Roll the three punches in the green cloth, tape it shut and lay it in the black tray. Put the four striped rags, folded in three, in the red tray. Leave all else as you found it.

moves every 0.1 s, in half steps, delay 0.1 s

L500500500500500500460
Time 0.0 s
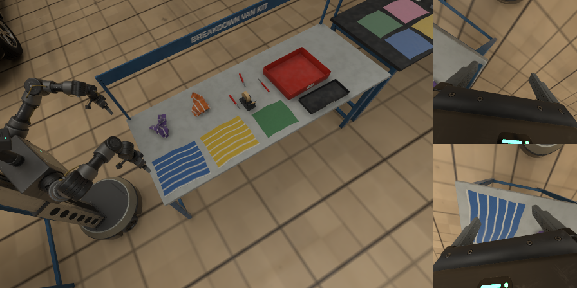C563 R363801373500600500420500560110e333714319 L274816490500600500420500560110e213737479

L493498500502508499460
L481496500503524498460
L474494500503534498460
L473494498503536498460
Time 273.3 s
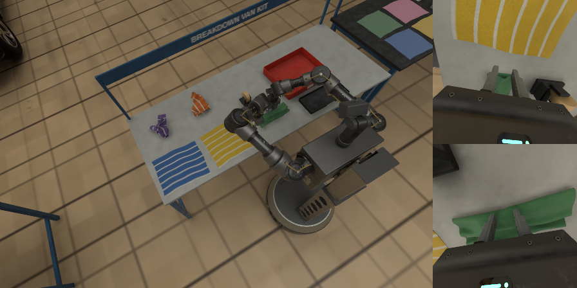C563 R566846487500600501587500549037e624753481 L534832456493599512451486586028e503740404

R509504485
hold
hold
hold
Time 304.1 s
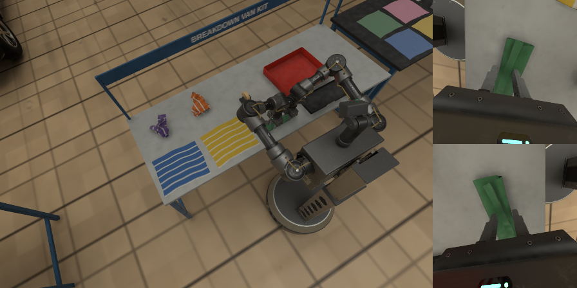C563 R593842470500600500546500411032e644748493 L567842454500600500449499586032e519750424

hold
R500502500 L500504500
R500506500 L501506502
R500510500 L501510502
R498512501 L502512503
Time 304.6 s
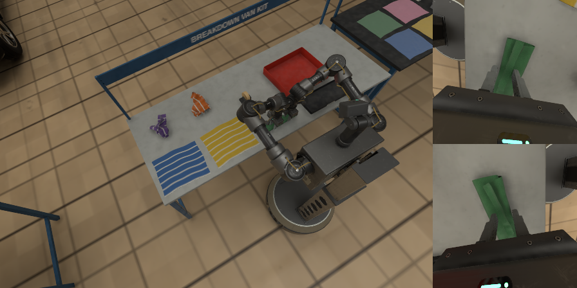C563 R593843470500600500546500411032e644749493 L567843455500600500449500586032e519751425

R499510503 L502510503
R499508503 L499506503
R499504506 L498504504
R495502508 L495502508497500499500
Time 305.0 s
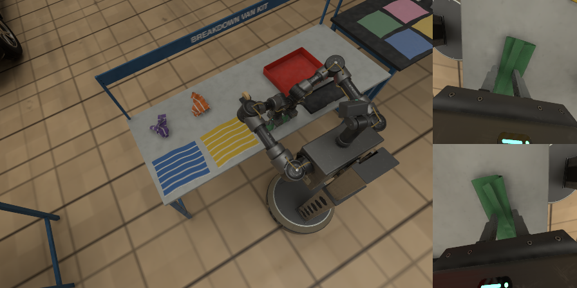C563 R593845470500600500546500411032e644750493 L567845455500600500449500586032e520752425

R493500512 L495500510
R493500512 L493500512500500500500
R495498510 L495500510
R495498510 L495498510
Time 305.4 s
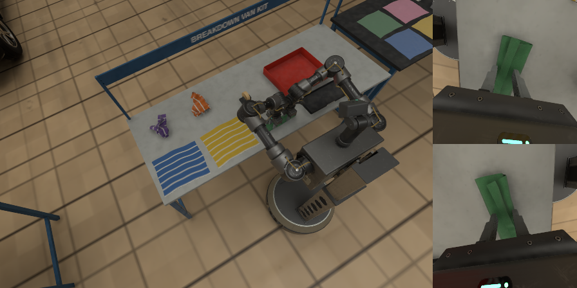C563 R592845472500600500546500411032e643751493 L566845457500600499449501586032e520752426

R495496510 L495496508
R495496508 L494494509
R494494509 L495494510
R494496509 L495496510
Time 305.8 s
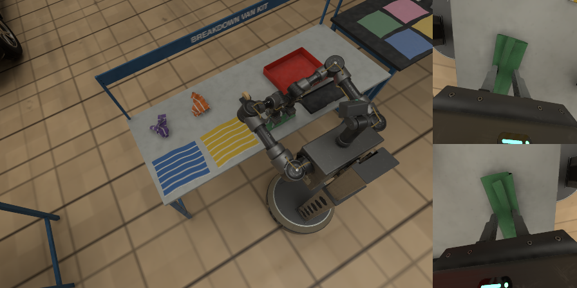C563 R590844474500600500546500411032e643750493 L565844459500600499449500586032e520752426

R495496510 L495498510
R495498510 L495498510
R495498510 L495498510
R495500508 L494500509
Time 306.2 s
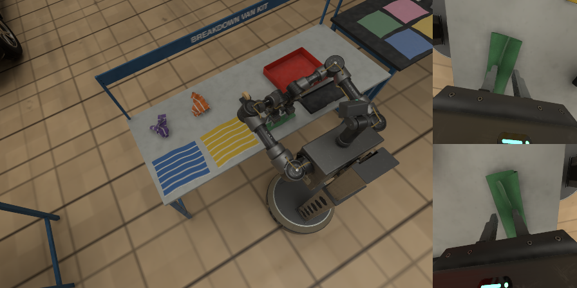C563 R589843476500600500546500411032e643750493 L564844462500600500449500586032e520752426

R494502509 L494502509
R494504509 L495502508
R494504509 L497504509
R497504509 L495504510
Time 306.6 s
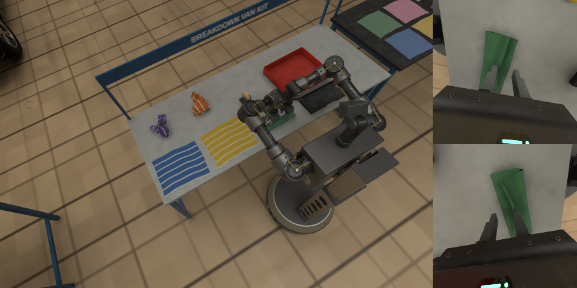C563 R588844478500600500546500411032e643751493 L563844463500600500449500586032e520752426

R497504509 L495504510
R495504508 L495504508
R495502508 L496504505
R497502507 L496502505
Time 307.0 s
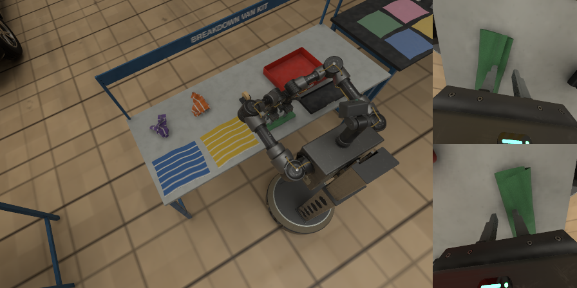C563 R587845480500600500546500411032e642752493 L562845465500600499449501586032e521753426

hold
hold
hold
R500498500501500502488 L500494500503502501494
R498498501 L498486501504502502500
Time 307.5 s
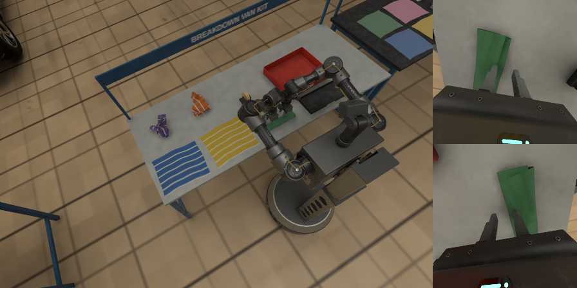C563 R587845481500600500546500411032e642752493 L561845466500600500449500586032e521753426

R498496501 L497476502505502504500
R500492500 L497466502508502505500
R500490500 L493458504514502507500e499460484
R498488501 L488452508518500510500e506444480
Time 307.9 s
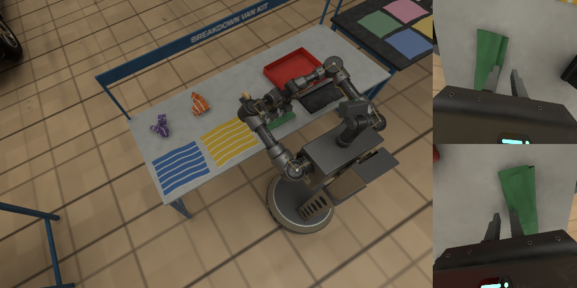C563 R586844481499600500546500411020e642751493 L561841467498600504451496587026e520750425

R499486503 L481442515522500512500e510432475
R501484502 L473434520526500514500e505436471
R501484502 L467434526527500516500e498448471
R498482501 L460438530527500516500e497458473
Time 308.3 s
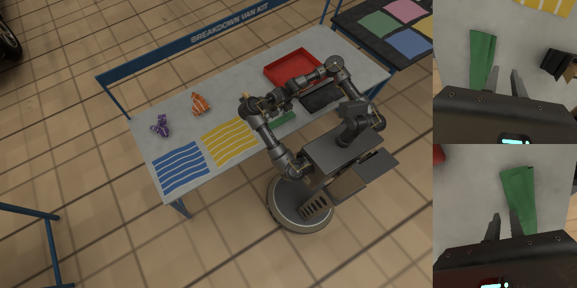C563 R586842482499600500546501411020e643750493 L557829469489598519452478585026e522737420

R499480503500498500500 L461448535527500516500
R503480505 L459460540530500517500
R510476508500496500500 L459470548530500517500
R515474512500496500500 L458476553527500516500
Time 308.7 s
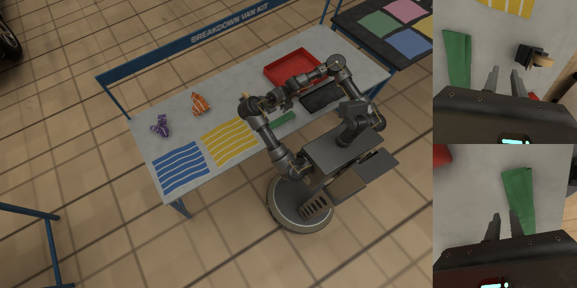C563 R586838482499600500547501412020e644747492 L549818477478590538456456578026e521731416

R516476511 L464482547522500512500
R513482509500498500500e513482499 L473490536515500509500
L484496520510500505500
hold
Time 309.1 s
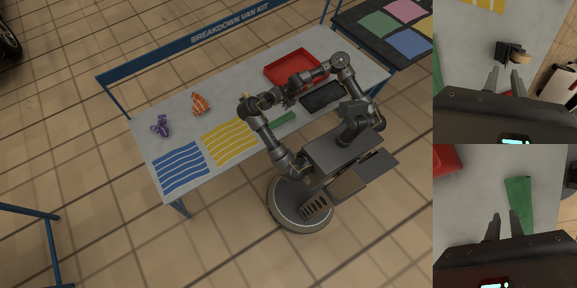C563 R589833484499600500549501413020e648743493 L541814486470580552461440570026e520732415

hold
hold
L499506503
L497512507
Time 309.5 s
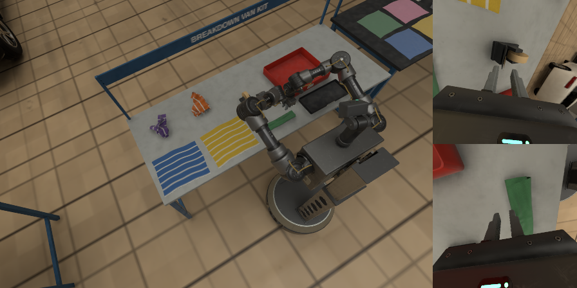C563 R590833485499600500549501413020e648743492 L540814487470579553461439569026e520732415

L495518510
L493520512
L493520512
L493518512e502510506
